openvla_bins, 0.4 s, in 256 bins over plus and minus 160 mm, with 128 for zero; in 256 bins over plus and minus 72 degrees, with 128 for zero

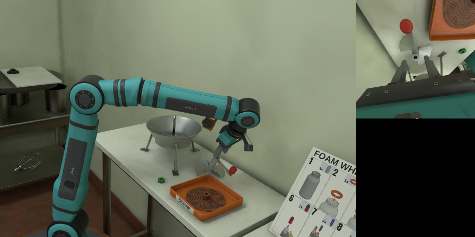R 165 131 1352, -33 67 66, -70 29 -65, 44. Camera 725, 7 -93 -37

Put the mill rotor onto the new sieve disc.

126 133 134 128 128 128 103
